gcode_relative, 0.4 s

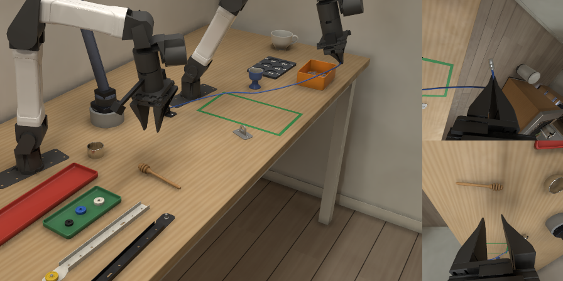R 295 -90 127, -1 20 -98, -94 -33 -6, 34. L 466 526 174, 28 14 -95, 88 36 32, 2. Camera 1148 -850 756, -56 65 -51, 75 66 2

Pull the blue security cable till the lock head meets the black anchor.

T2 G91 G1 X0.6 Y0.6 Z0.4 A0.1 B-0.1 C0.0 S0.0
